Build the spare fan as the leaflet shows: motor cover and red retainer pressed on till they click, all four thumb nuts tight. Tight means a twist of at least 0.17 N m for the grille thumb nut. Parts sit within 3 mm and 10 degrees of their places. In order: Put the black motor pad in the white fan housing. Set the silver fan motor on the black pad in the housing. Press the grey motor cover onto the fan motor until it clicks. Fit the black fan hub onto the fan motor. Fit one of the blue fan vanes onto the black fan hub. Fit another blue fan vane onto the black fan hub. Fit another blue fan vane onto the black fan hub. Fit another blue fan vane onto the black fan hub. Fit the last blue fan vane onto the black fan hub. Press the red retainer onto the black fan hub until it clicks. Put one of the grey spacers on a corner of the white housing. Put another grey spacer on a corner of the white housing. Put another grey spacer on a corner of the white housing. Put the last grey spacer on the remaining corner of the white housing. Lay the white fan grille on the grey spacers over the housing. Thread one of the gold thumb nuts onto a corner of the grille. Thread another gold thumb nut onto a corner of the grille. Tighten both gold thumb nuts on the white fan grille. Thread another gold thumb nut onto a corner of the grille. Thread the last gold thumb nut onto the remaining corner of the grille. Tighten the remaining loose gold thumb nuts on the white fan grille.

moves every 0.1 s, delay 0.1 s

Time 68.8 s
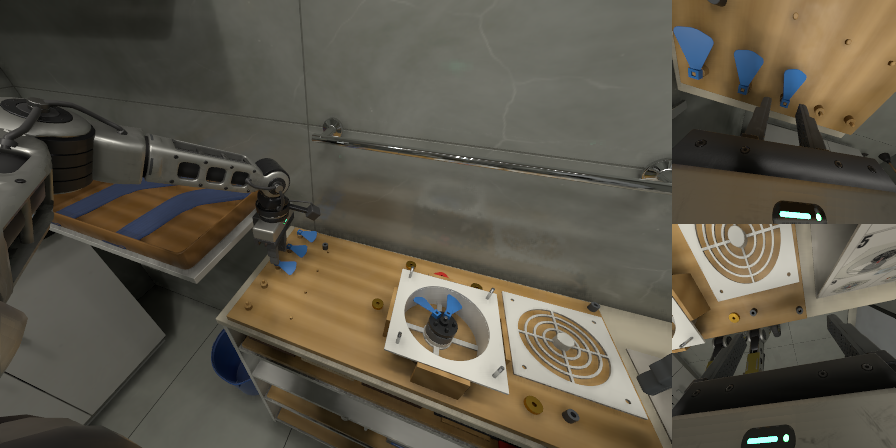C539 R611591275500600500594500466110e627526206 L465617360493600502477500403023e419529318

L500512500
L499507500
hold
hold
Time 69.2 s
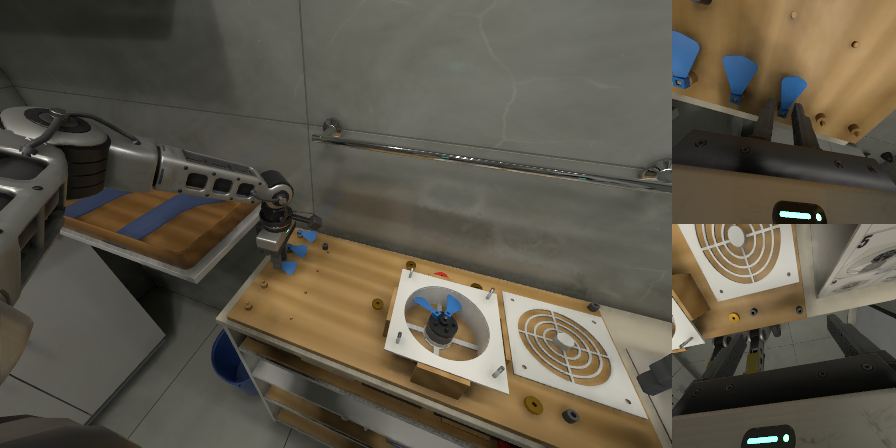C539 R611591275500600500594500466110e627526206 L465622360492600502476500403024e421532319

L500500500500500500486
hold
L500500500
hold
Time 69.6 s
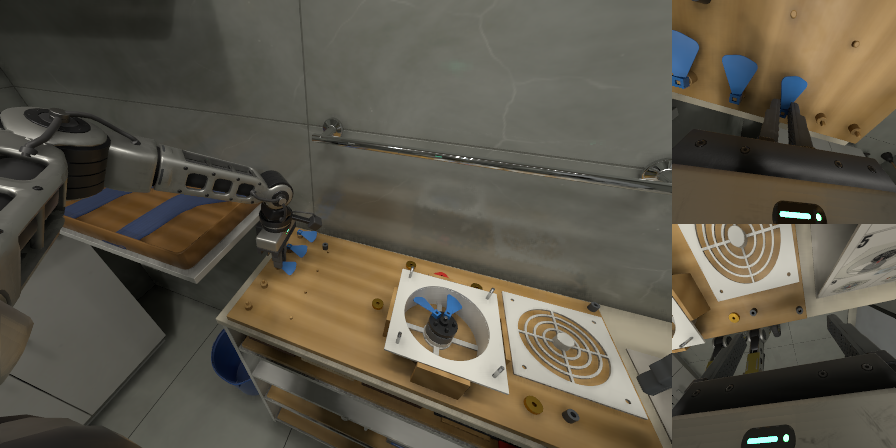C539 R611591275500600500594500466110e627526206 L465622359492600502476500403013e421532319

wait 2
L500497500
L500493500
L500487500
L502485499500502501500
L514487492500509500500
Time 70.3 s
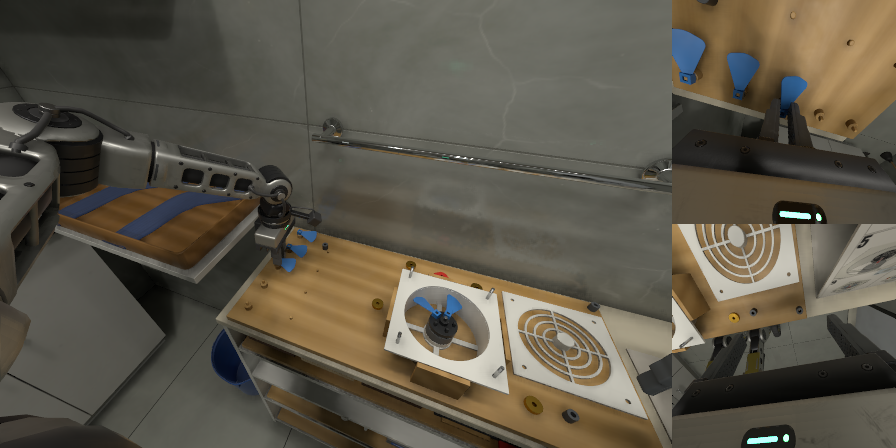C539 R611591275500600500594500466110e627526206 L465618359492600502476500403013e420530319

L529489483500517499500
L539489477499527499500
L543490475499535500500
L544490474499540499500e523492507
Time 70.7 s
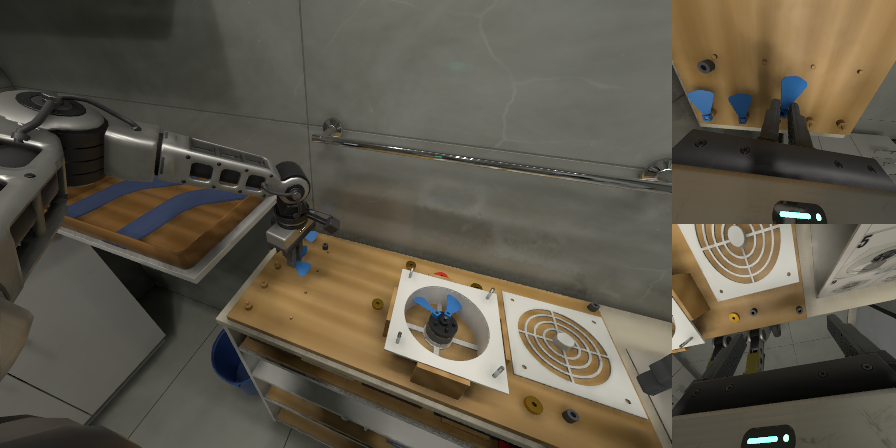C539 R611591275500600500594500466110e627526206 L478613352493600504446500416013e423528320

L544490473499542499500
L544490473498543499500
L545490473498545499500
L545489473498546499500
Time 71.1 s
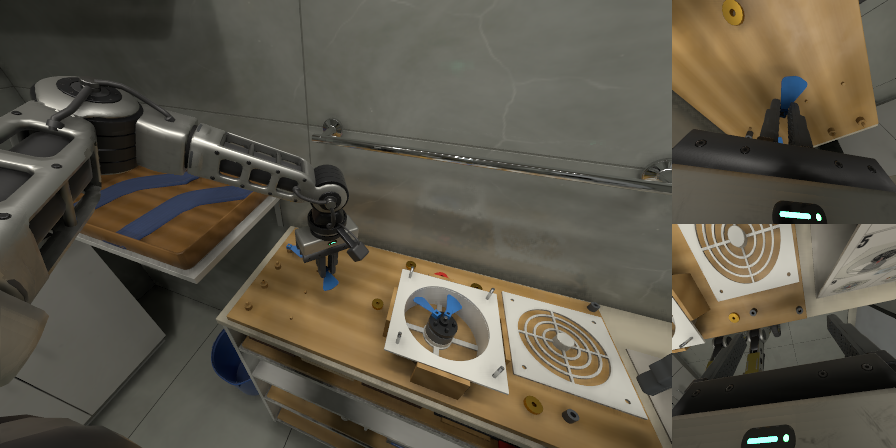C539 R611591275500600500594500466110e627526206 L498609340498600505406500465013e433525323

L544489474498546500500
L544488475498545500500e536496502
L545489475498545500500e538496500
L545492475498544500500
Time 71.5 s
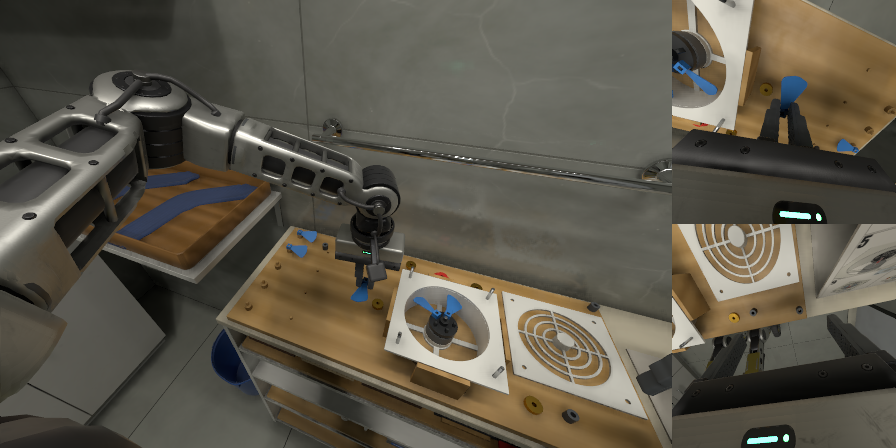C539 R611591275500600500594500466110e627526206 L517604329501600503406500533013e447524324

L545497475498542501500
L545502475499539501500
L543506475499536500500
L534512479499527500500
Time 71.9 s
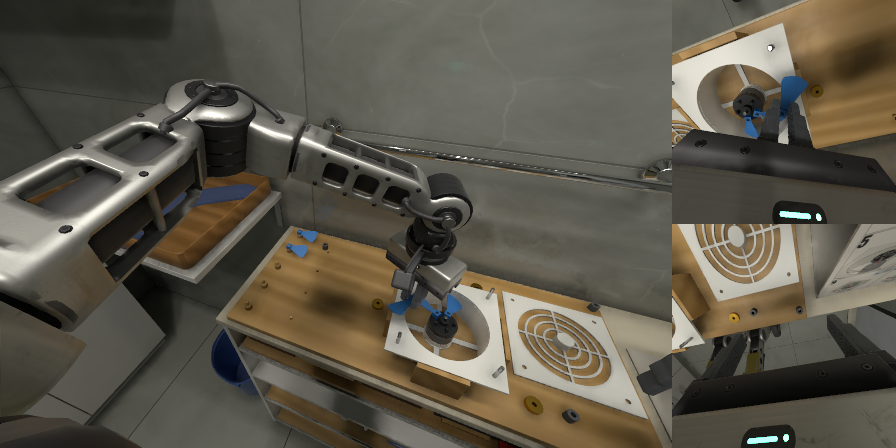C539 R611591275500600500594500466110e627526206 L537603318500600500443500582013e466526323

L524516486500516500500
L512513494500507500500
L504508499500502499500
L500503501
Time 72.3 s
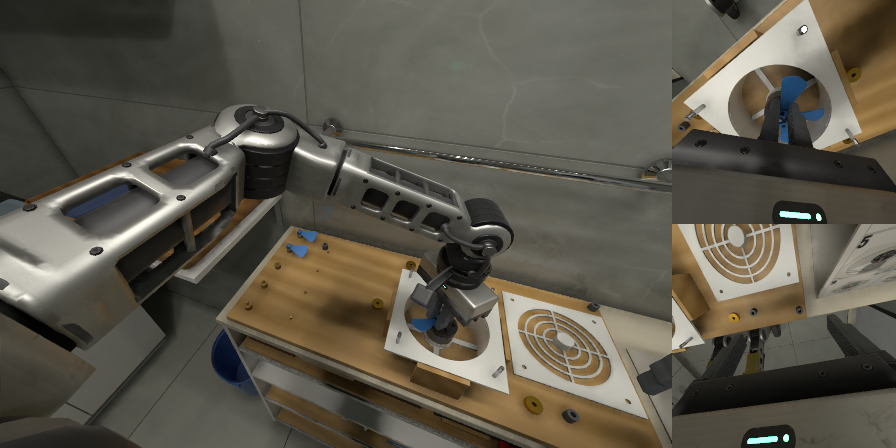C539 R611591275500600500594500466110e627526206 L546609312499600499462500592013e478531319

L499501500
hold
hold
L499501501
L498502502
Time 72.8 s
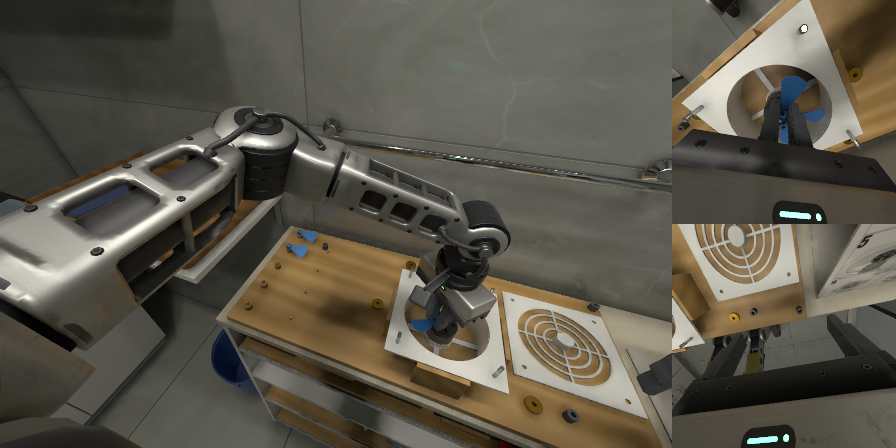C539 R611591275500600500594500466110e627526206 L546609313500600500461500592013e477531319

L499505501
L500507500
L500508499
L500508500
